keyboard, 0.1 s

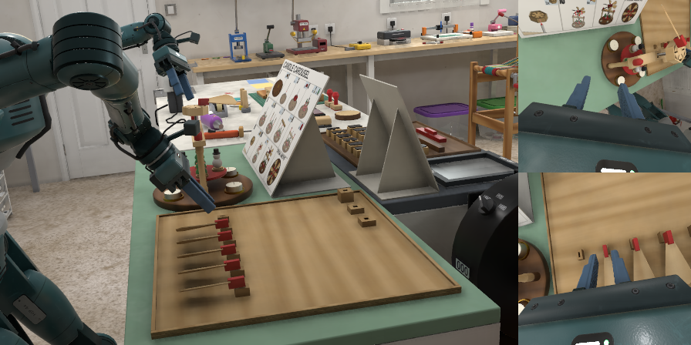R -128 376 1044, 59 81 9, 15 0 -99, 24. L -218 238 1533, 32 82 -47, -32 -37 -87, 48. Base. Camera 450, -2 29 96, 100 8 0

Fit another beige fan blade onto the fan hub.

R> d4 f6 w1
